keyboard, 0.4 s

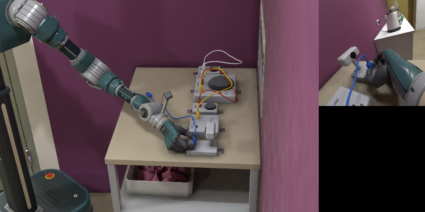R 61 1157 1532, 86 48 -19, -14 -14 -98, 5, tips 25 33 106, 18 60 108, 6 46 62, -10 43 55, -22 42 50. Base. Camera 1981, -3 54 84, 100 6 0

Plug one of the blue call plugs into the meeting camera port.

> f1 k1 x5 thumb -2 0 1 index 1 0 -1
